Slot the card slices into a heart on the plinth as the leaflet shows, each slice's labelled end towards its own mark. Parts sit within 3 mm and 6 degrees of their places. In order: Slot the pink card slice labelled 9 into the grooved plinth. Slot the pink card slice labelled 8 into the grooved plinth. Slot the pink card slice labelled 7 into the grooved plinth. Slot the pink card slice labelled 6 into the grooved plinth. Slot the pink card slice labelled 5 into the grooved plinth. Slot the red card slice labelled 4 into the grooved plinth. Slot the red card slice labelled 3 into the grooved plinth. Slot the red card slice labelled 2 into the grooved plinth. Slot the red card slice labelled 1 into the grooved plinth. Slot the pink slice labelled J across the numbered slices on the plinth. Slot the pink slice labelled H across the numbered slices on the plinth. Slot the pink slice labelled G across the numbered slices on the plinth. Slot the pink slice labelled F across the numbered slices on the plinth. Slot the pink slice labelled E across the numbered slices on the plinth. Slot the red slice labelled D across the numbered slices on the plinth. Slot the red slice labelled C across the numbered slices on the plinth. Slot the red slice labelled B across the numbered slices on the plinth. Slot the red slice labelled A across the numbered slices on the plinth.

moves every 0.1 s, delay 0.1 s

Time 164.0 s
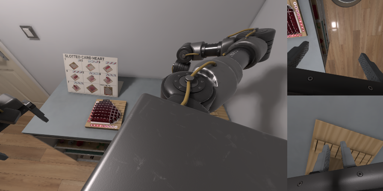C548 R552647381500600500459500591024e595550353 L413586287500600500459500409110e417489226 E434549

R571500514500521499500e520495470
R570500514500519500500e515497475
R570499514500518500500e511498481
R569500513500517499500e505492491
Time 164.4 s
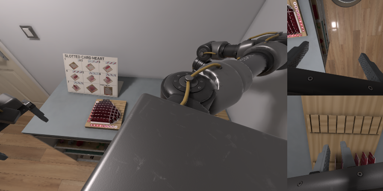C548 R580647387499600500485500599024e604548341 L413586287500600500459500409110e417489226 E434549

R568500513500515499500e498481502
R563500513501512499500e495483507
R550499511501508499500
R536499508501506499500
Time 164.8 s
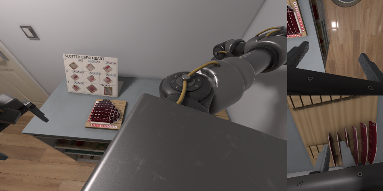C548 R606647392500600500505500600024e604544340 L413586287500600500458500409110e417489226 E434549

R518499504
hold
R500500500
R499500500500500500500
hold
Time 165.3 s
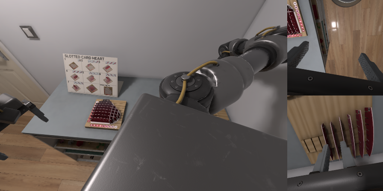C548 R613647394501600500508500600024e603544341 L413586287500600500459500409110e417489226 E434549

hold
R507503498
R514508496
R522516494
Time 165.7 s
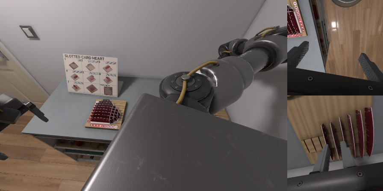C548 R614647394500600500509500600024e603544342 L413586287500600500459500409110e417489226 E434549

R525524493
R519532495
R510536498
R503531500
